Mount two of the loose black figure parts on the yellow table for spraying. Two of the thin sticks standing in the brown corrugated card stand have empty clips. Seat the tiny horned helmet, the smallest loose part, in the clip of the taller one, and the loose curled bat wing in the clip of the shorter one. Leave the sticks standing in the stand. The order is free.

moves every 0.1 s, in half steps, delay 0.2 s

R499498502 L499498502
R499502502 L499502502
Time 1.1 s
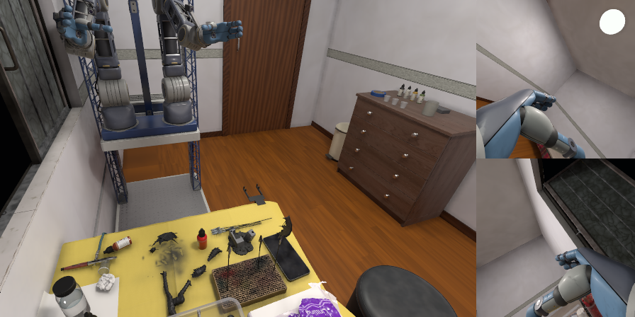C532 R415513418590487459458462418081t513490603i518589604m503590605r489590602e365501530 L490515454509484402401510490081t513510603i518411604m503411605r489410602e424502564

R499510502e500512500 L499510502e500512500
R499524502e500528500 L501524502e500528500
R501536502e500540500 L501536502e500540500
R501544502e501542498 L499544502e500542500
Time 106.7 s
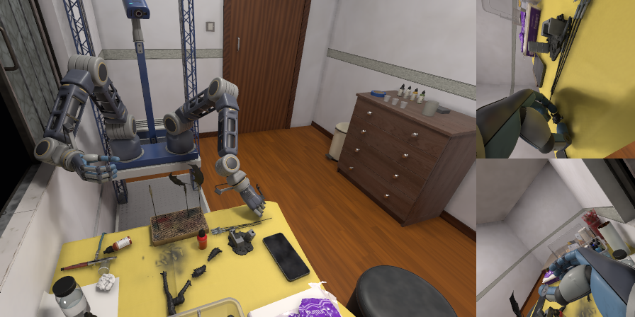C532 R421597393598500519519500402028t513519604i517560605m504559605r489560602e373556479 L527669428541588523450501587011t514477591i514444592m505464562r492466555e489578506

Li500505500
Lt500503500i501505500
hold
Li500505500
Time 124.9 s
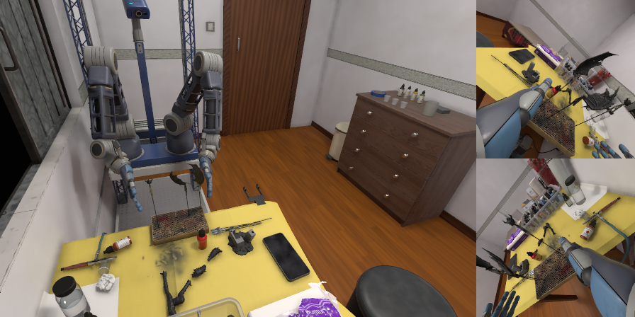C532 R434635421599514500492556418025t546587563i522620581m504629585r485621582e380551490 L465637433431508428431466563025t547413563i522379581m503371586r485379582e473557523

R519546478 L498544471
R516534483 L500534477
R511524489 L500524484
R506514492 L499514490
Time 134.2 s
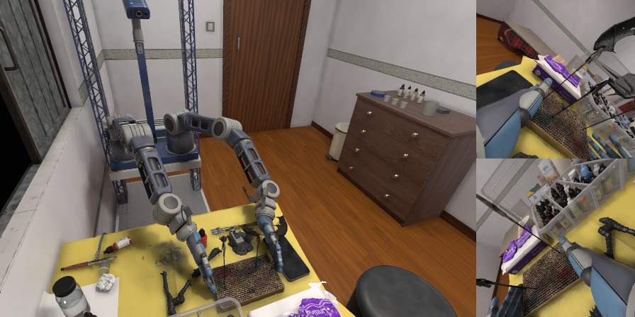C532 R499651363599516499490555417025t546587563i522620581m504629585r485622581e415608454 L520652372432509427429466562025t547413563i522379581m503371586r486379582e494612489

hold
R506496507 L489498497
R502496506 L494498500r499510510
R497498503m499496505 L499496502
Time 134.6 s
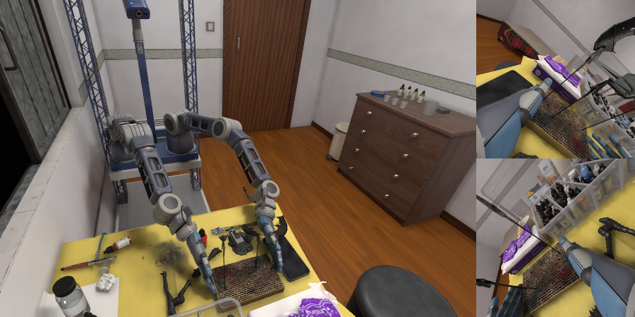C532 R499651363599516499490555417025t546587563i522620581m504629586r485622581e415608454 L520652372432509427429466562025t547413563i522379581m503371586r486379582e494612489

R492498502 L501496504
R492496500e497502497 L503498503r499509508
R492496500e499502498 L503498503r499506505
R494498502 L503498505r500504502
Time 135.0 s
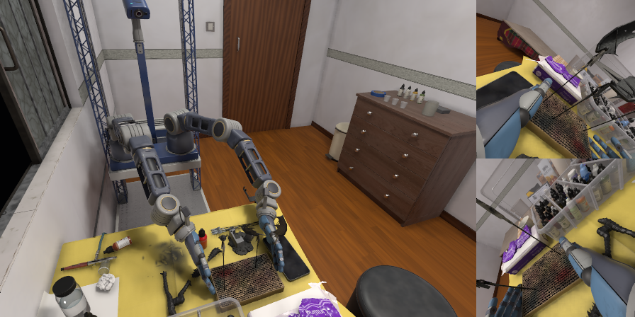C532 R498651363599516499490555417024t546587563i522620581m504627588r485620584e413608454 L522652372432509427429466562025t547413563i522379581m503371586r485382586e495613489

R494496500r500498502 L503496503r500501501
R494492502r500500501 L501492504r501501500
R491484506m501501498r500501500 L498484509
R487476514m501503497r500503497 L499474519r501499499
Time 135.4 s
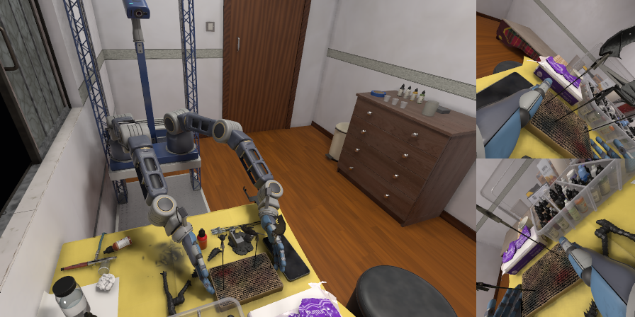C532 R496650363599515500492556417023t546587563i522620581m503625590r485618586e413607453 L523652373431508428430466563025t547413563i522379581m503371586r484386589e495615488

R482466526 L496464530r501494495
R476458535m500503496r500502497 L493456543r500492493
R468452550m500503497 L489452559
R463450562m500503496 L488450570
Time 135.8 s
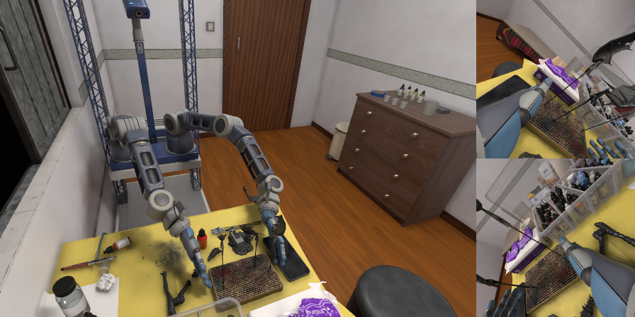C532 R494646366599515500492556418024t546587563i522620581m504626589r485619586e411600455 L523647376431508428430466563025t547413563i522379581m503371586r485384588e496608492

R462448566m500503497e461414540 L485448575
R462448566m500502497e468422544 L485448575
R462450566 L487448574
R463452564 L486450570
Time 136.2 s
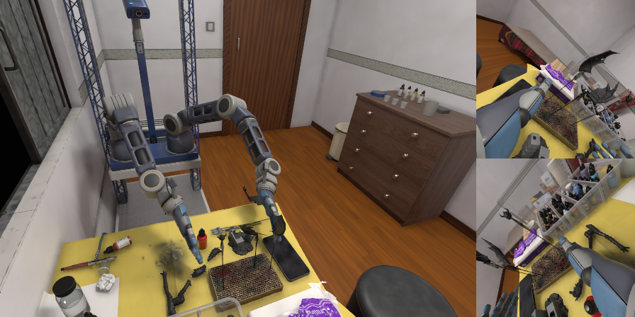C532 R487636378599515500492556418025t546587563i522620581m504628587r485619586e402581461 L520637390431508428430466563025t547413563i522379581m503371586r485379582e498592506

R468458556m500499500 L488458561
R473464545m500500501 L489466551
R480474532 L492474538
R487482522 L494480524
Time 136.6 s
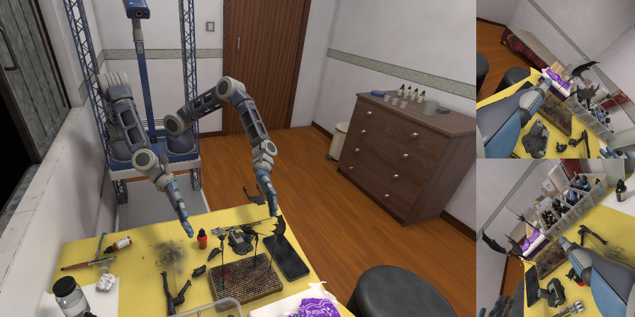C532 R480626391599515500492556417025t546587563i522620581m504629585r485619586e395566472 L518627405431508428430466563025t547413563i522379581m503371586r485379582e496578518

R492490510m500500499 L497490513
Rm500501498
hold
Rm500501498
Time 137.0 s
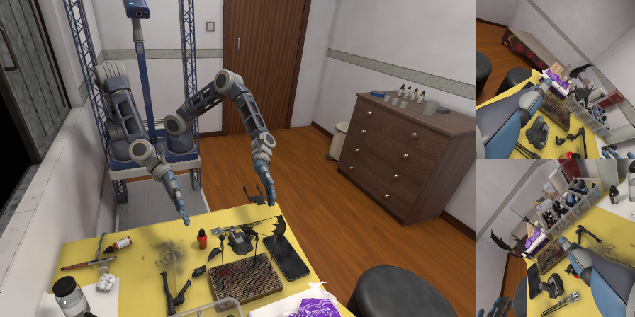C532 R477622396599515500492556418025t546587563i522620581m504628587r485619586e393561477 L517623411431508428430466563025t547413563i522379581m503371586r485379582e494574523

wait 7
Rr500503497
R499498502
hold
Rr500502498
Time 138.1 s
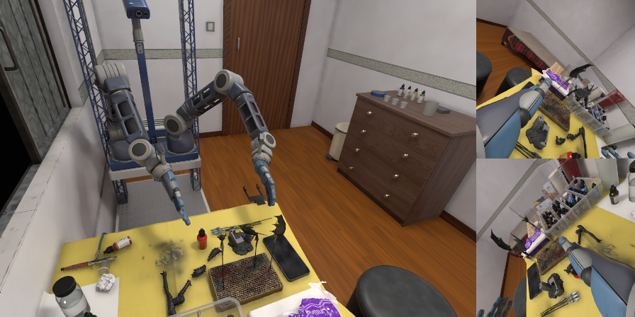C532 R477622396599515500492556418024t546587563i522620581m504627589r485619585e393561477 L517623411431508428431466563025t547413563i522379581m503371586r485379582e494574523

Rr500502497
hold
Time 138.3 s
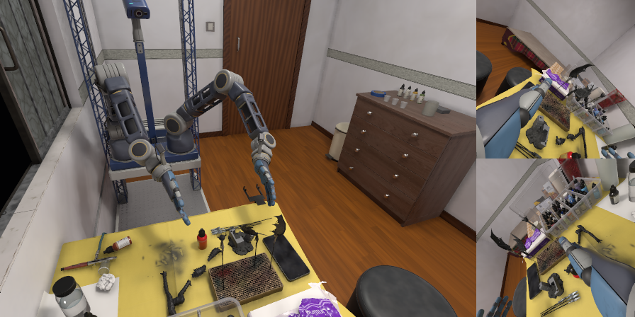C532 R477622396599515500492556418024t546587563i522620581m504627589r485621583e393561477 L517623411431508428431466563025t547413563i522379581m503371586r485379582e494574523

Rr500500499
Rr500499501
hold
hold
hold
hold
hold
hold
hold
hold
hold
hold
hold
hold
hold
hold
hold
hold
hold
hold
hold
hold
hold
hold
hold
hold
hold
hold
hold
hold
hold
Rm500502497
hold
hold
hold
Rm500502497
hold
hold
hold
hold
hold
hold
hold
hold
hold
hold
hold
hold
hold
hold
hold
hold
hold
hold
hold
hold
hold
hold
hold
hold
hold
hold
hold
hold
hold
hold
hold
hold
hold
hold
hold
hold
hold
hold
hold
hold
hold
hold
hold
hold
Rm500502497
hold
hold
hold
Rm500502497
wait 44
Rm500502497
done
